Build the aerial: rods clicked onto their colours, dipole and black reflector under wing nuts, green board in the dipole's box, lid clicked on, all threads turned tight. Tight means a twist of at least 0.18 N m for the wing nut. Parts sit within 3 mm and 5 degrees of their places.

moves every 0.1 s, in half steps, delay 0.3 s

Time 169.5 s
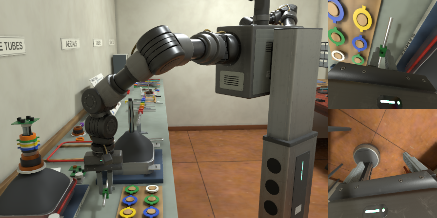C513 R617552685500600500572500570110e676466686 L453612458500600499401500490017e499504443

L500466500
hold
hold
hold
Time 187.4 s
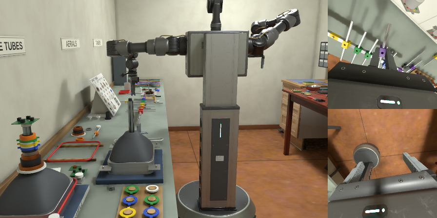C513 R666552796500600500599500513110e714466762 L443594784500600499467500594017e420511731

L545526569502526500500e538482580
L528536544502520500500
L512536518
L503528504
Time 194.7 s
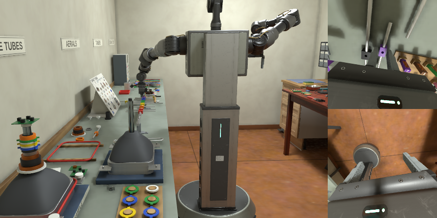C513 R666552796500600500599500513110e714466762 L453624847500600500499500600025e468528793

hold
L500496500
L500476500
L500452500
L501422496
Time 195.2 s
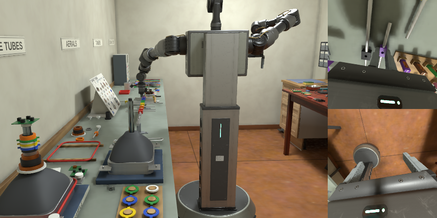C513 R666552796500600500599500513110e714466762 L452624847500600500499500600017e469528793

L503406490
L507398481
L511404465
L516424440
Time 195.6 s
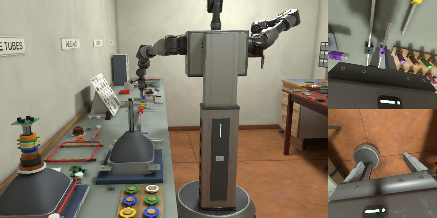C513 R666552796500600500599500513110e714466762 L452613847500600501499499600017e463521791

Re500500498 L521448420e426452432
L523482404e433464431
L525508402
L520530426
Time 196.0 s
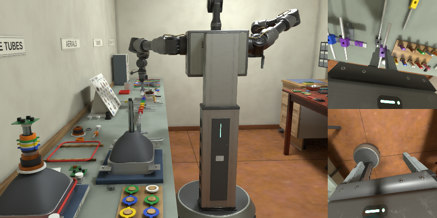C513 R667553796500600500599500513110e714466762 L454597840500600501499499600017e450507783

L512540455
L505538480
L503528494
L500516500
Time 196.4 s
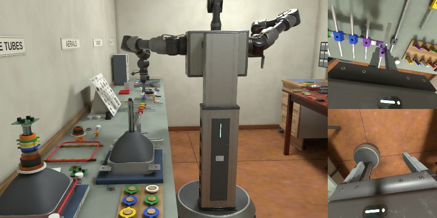C513 R666552796500600500599500513110e714466762 L459598822500600501499499600017e439504770

hold
L500502498
hold
hold
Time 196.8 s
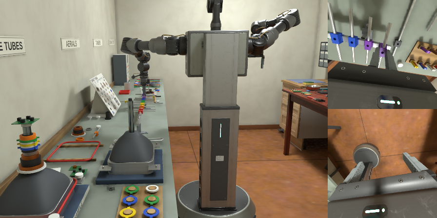C513 R666552796500600500599500513110e714466762 L459603820500600500499500600017e438507770

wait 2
L500504502
L499510504500498500500
L500518502
L500522500
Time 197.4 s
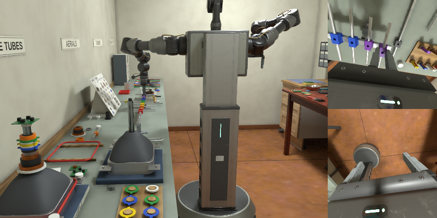C513 R666552796500600500599500513110e714466762 L459603820500600500499500600017e438507769

L500520498
L500516500
L502514500
L502516500
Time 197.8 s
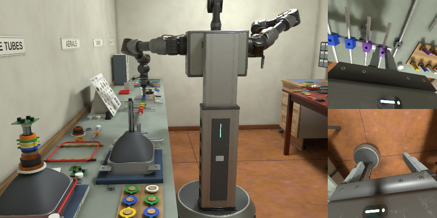C513 R666552796500600500599500513110e714466762 L459607820500600500498500600017e439509770

L502522500
L500528500
hold
hold
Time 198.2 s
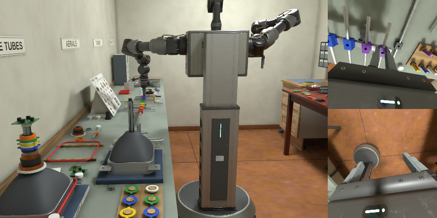C513 R667552796500600500599500513110e714466762 L459608820499600501498499600017e439510771

L502516500
L502506500
L502502500
L502498500
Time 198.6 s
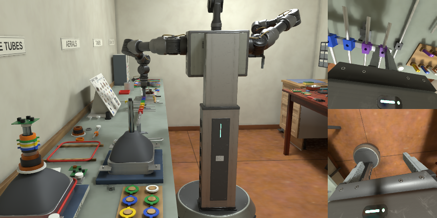C513 R667552795500600500599500513110e714466762 L459608820500600501498499600017e439510771

hold
hold
L502498500500500500510
L502498500500500500508
hold
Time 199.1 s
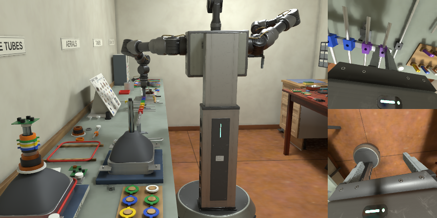C513 R666552796500600500599500513110e714466762 L459608820500600500498500600017e439510770

hold
L500496500
L500480500
L497462504500502500500
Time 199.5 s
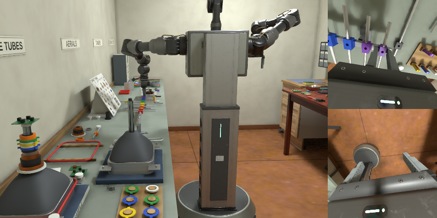C513 R667552796500600500599500513110e714466762 L460608820500600500498500600025e439510770

L479452519500508500500
L459454537500516500500
L441468551500520500500e519476523
L436482556500522500500
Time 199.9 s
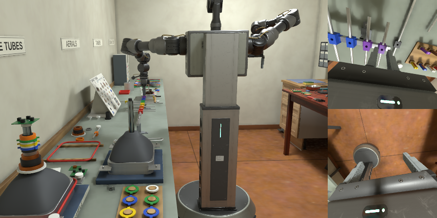C513 R666552796500600500599500513110e714466762 L459603821500600501499499600025e438508770

L445492551500520500500
L457498539500514500500
L475500521500508502500
hold
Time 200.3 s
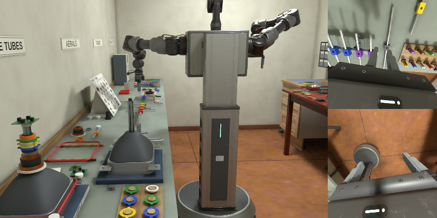C513 R666552796500600500599500513110e714466762 L447597831500600500513500599025e442504774

hold
hold
B504500498
B517500494
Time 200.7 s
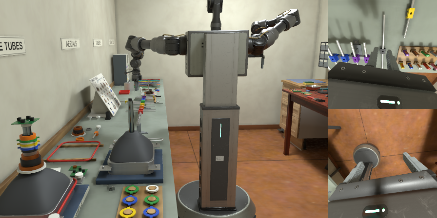C513 R666552796500600500599500513110e714466762 L443597835500600500518500598025e446504778

B533500488
B546499483
B551499480
B546499483
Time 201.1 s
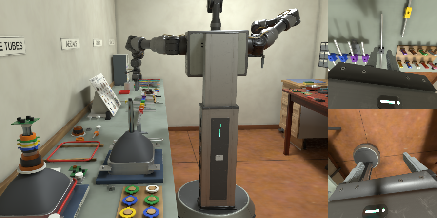C513 R667552798500600501599500512110e714466763 L444596839500600501518499598025e446504781

B532500489
B516500496
B511500509
B518500528
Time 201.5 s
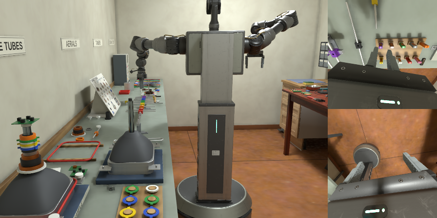C513 R673553816500600499600500507110e717466776 L452598867500600499523501597025e450504807

L497498496 B532501547
R495506520 L494512511 B542502558
B546502562
B543502558
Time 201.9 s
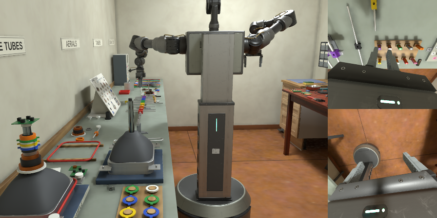C513 R669551822500600501599500512110e717466786 L446595865499600501519499598025e449504811

B533501545
B518500526
L507490493
R509500491 L510492497
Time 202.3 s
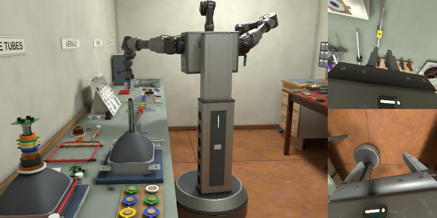C513 R648553858500600499596500528110e703466826 L422598862500600499502501600025e435504805

hold
hold
L496504503
hold
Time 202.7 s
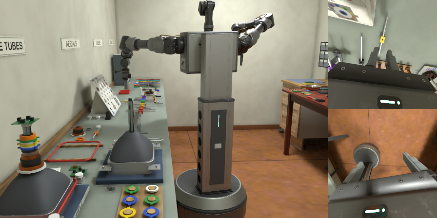C513 R646552860500600500595500531110e698466836 L419596858500600500500500600025e431504803

hold
hold
hold
hold
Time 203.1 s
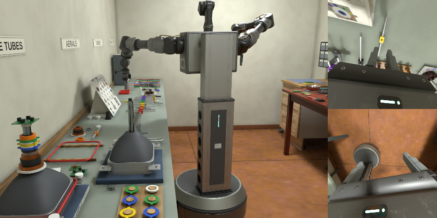C513 R645552861500600500595500531110e698466836 L418597859500600500500500600025e431504803

L496526497
L495548495
L495562493
L496558497500498500500
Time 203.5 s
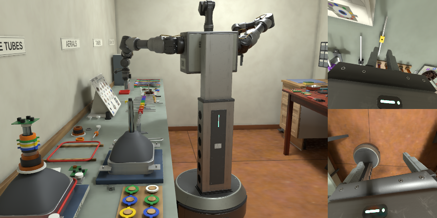C513 R645553861500600500595500531110e698466836 L419597859500600500500500600025e431504803

L498546498
L498532500
L500516500
hold
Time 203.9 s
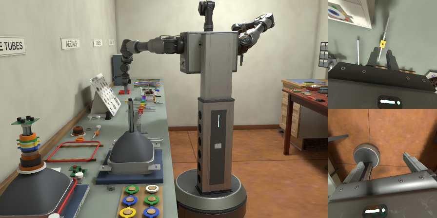C513 R645552861500600500595500531110e698466836 L418609858500600500499500600025e432511805

hold
L500500500
hold
hold
hold
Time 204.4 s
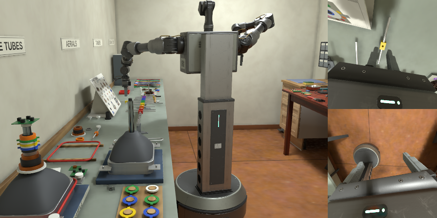C513 R645552861500600500595500531110e698466836 L418612858500600500499500600025e433514805

L504522501
L506542503
L506554503
L502548502
L500536500
L500524498
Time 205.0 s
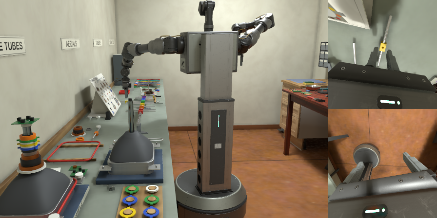C513 R645552861500600500595500531110e698466836 L419617859500600500499500600025e434517807

L500512498
hold
hold
L498498502500500500475
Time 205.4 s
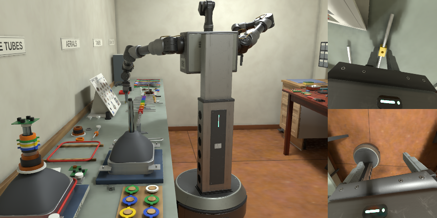C513 R645552861500600500595500531110e698466836 L419624858500600500499500600025e437522809

hold
hold
hold
L502496500
L502476500
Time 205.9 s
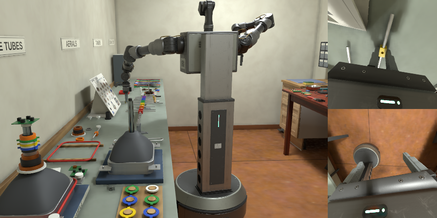C513 R645552861500600500595500531110e698466836 L419624859500600500499500600017e437522809

L502448500
L506418499500502500500
L518400500500506500500
L542398504500514500500e482430482
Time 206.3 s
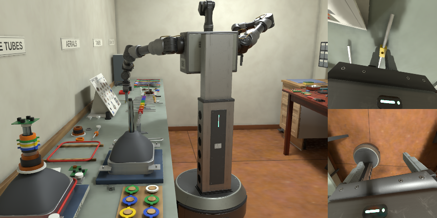C513 R645553861500600500595500531110e698466836 L419623859500600500499500600017e436521808

L566410507500520498500e489432489
L588434508498524500500
L604456510498524500500
L614476511498524500500
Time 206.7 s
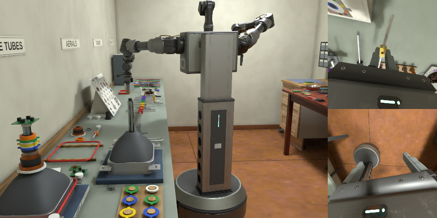C513 R645552861500600500595500531110e698466836 L424602859500600501505499600017e432509804

L616488511500522498500
L615496513500522498500
L612500511500522498500
L596500509500520500500e533496539
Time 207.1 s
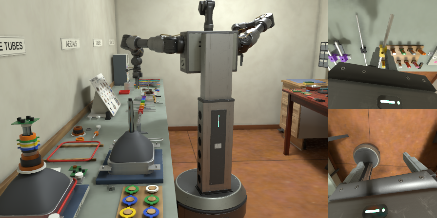C513 R645553861500600500595500531110e698465836 L445594861499600500522500598017e433501805

L572500505500514500500e530494532
L540500503500508500500
hold
hold
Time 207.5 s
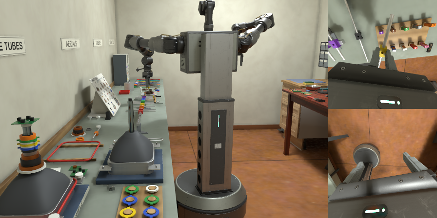C513 R645553861500600500595500531110e698465836 L466594863499600500536500593017e439501813

hold
hold
B497500502
B489500508
